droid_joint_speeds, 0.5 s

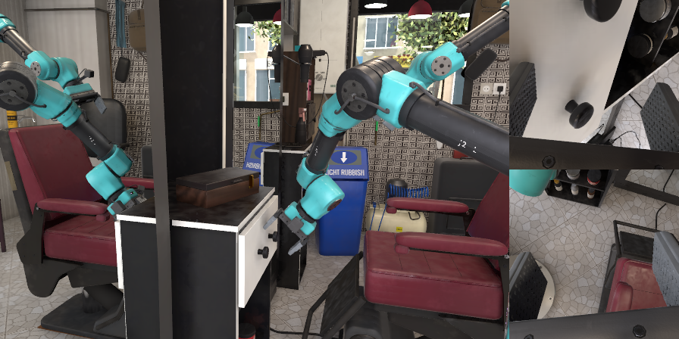R joints -11 3 130 -27 16 165, 516 -240 440, 55 26 -79, 64 -75 19, 94. L joints -21 67 80 87 -41 22, 722 -14 95, 64 22 -74, -70 -24 -67, 93. Camera 167 924 509, 56 -81 -19, -82 -57 1

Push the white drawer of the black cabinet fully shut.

[0.00, 0.00, 0.00, 0.00, 0.00, 0.00, 0.00, -0.07, -0.05, 0.14, -0.05, -0.04, 0.14, 0.00]
